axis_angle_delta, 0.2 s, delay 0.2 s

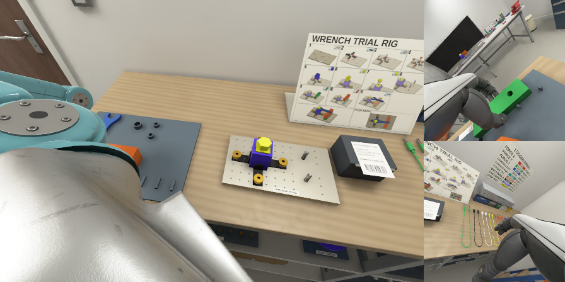R 537 -279 344, 1 1 -100, 100 0 1, 96, tips 15 -12 123, 21 106 124, 4 106 125. L -4 519 28, -3 -2 -100, 76 65 -4, 37, tips 15 -21 124, 24 -73 125, 6 -74 125. Base. Head 50 50. Camera 105 59 517, 42 49 -76, 76 -65 0

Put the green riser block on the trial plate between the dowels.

right thumb: 0.0 0.0 0.0; middle: 0.0 0.0 0.0
left position: 0.0 0.0 0.0; gripper: 1.9; thumb: 0.3 -3.2 -1.1; index: -0.2 1.8 -0.4; middle: -0.1 1.7 -0.5
base: 0.0 0.0 0.0
head: -0.1 0.0
